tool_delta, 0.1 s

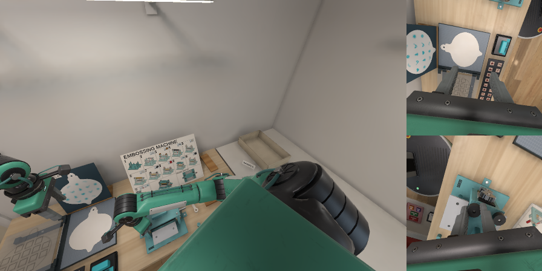R -257 706 202, 0 100 0, -86 0 52, 22. L -496 510 209, 0 100 0, 43 0 -90, 59. Base. Camera 843, 0 66 75, 100 0 0

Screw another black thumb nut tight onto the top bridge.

R498505499499500501511 L500499501 B500500500
